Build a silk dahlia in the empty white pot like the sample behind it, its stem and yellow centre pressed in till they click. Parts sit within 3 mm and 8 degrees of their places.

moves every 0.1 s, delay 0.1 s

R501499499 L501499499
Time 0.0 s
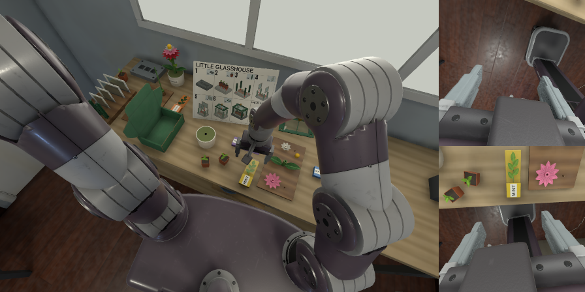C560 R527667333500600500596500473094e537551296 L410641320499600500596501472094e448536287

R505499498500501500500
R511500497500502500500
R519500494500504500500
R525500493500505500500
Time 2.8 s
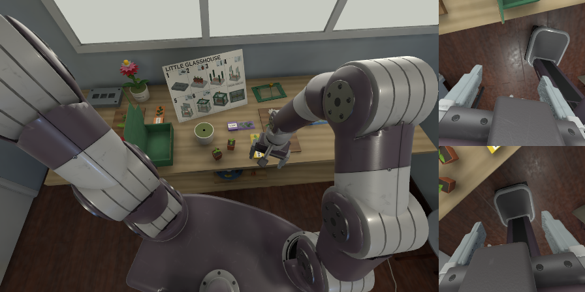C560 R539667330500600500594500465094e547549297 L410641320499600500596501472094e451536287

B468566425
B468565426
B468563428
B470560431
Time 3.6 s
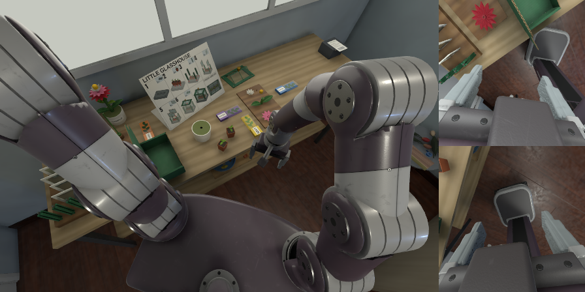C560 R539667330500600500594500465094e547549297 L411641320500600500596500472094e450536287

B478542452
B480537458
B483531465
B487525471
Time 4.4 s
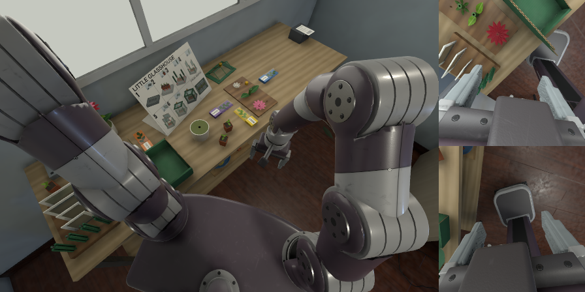C560 R540667329500600500594500465094e546549295 L411641320500600500596500472094e449535287

hold
hold
hold
hold
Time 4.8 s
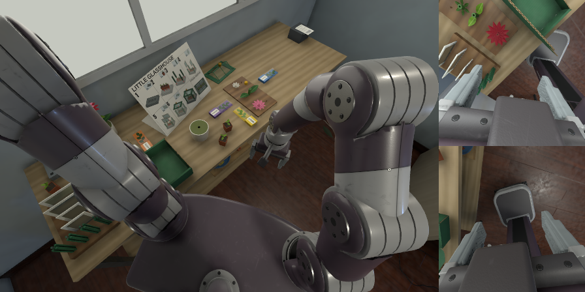C560 R539667329500600500594500465094e544549295 L410641320499600500596501472094e448535287

hold
hold
hold
R501499499
R501495499e500495500 L501494499e500495500
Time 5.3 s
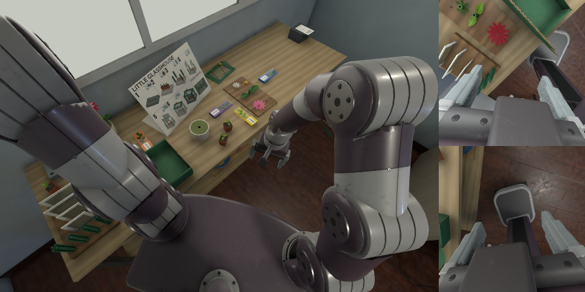C560 R539667329500600500594500465094e545549295 L410641320500600500596500472094e448536287

R501487499e500488500 L501487499e500488500
R501479499e500481499 L501479499e501481500
R501474499e500477497 L501474499e502478498
R501474499e500477498 L501474498e502478498
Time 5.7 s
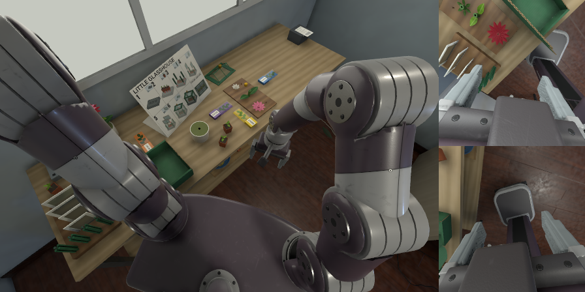C560 R539666329500600499594500465094e545549294 L411641320499600500596501472094e448535286

R501477499e500478499 L501477498e501479499
R501479499e500479500 L501478499e500479500
R500479499e500479501 L500479500e499479501
R500482499e499481503 L500482499e497480502
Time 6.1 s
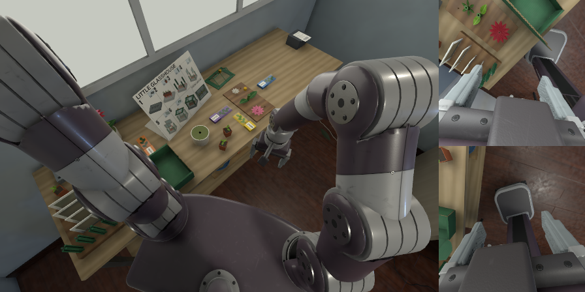C560 R539665329500600500594500465094e545548294 L410640320499600500596501472094e449535286

R501490499e499487505 L501489499e496485503
hold
hold
hold
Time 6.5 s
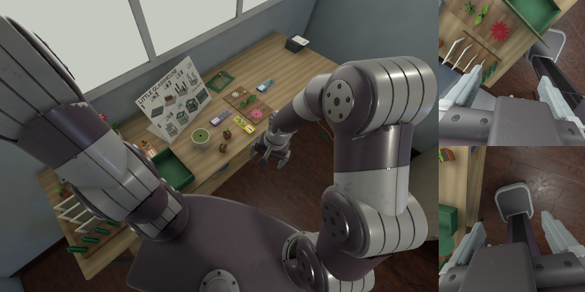C560 R539667329500600499594500465094e544549295 L410642320500600500596500472094e448536287

hold
R502499499500501500460 L500500500500499500460
R507504500498505501460 L495505504500495500460
R515511502495511502460 L489511511500490500461
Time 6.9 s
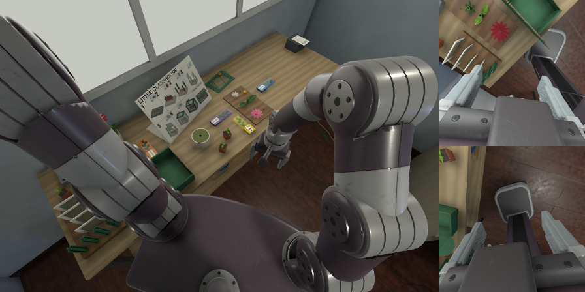C560 R539667329500600499593500464094e544549295 L410642320500600500596500473079e448536287

R525519504492518504476 L482519521500483500500
R534525506490525506500 L476526528500476500500
R540529508490529509500 L471532533500472501500
R542531509490531510500 L468534535500470501500
